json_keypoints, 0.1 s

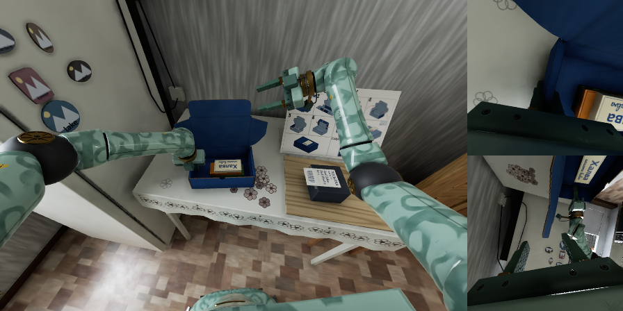R 636 -145 1056, 26 87 -42, -90 6 -42, 65. L 594 115 773, 24 -1 -97, -6 -100 0, 9. Base. Head -6 49. Camera 158 -8 1335, 66 -6 -75, -10 -100 0
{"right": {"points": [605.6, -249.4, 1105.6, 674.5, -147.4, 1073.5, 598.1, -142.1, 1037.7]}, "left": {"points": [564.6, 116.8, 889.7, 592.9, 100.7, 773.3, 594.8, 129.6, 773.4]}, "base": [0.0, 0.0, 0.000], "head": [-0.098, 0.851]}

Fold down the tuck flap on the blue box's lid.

{"right": {"points": [616.1, -235.4, 1098.9, 679.4, -133.0, 1062.5, 609.7, -128.1, 1033.6]}, "left": {"points": [565.2, 116.7, 889.5, 593.0, 105.3, 772.9, 594.3, 125.3, 773.0]}}
